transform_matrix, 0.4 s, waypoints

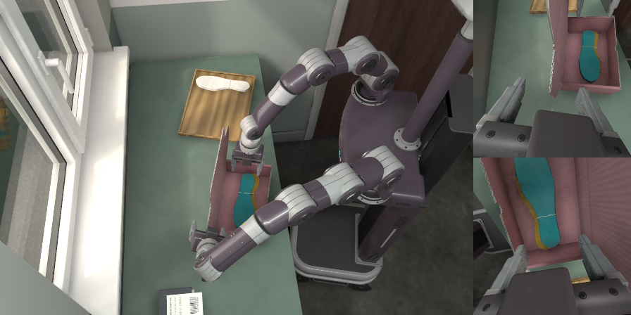R 462 98 160, 5 12 -99, 100 -1 5, 80. L 544 384 254, 18 -72 -67, -96 1 -27, 80. Base. Camera 385 894 1541, 7 -52 -85, -99 -15 0
right matrix: 0.004 0.999 0.052 0.462 0.993 -0.010 0.117 0.098 0.117 0.051 -0.992 0.160; gripper: 0.080
left matrix: -0.196 -0.964 0.180 0.544 -0.697 0.008 -0.717 0.384 0.689 -0.266 -0.674 0.254; gripper: 0.080
base: 0.000 0.000 0.000

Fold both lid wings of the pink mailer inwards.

right matrix: 0.000 0.966 0.260 0.498 1.000 -0.007 0.028 -0.029 0.029 0.260 -0.965 0.262
left matrix: -0.196 -0.964 0.181 0.544 -0.699 0.008 -0.716 0.383 0.688 -0.266 -0.675 0.254
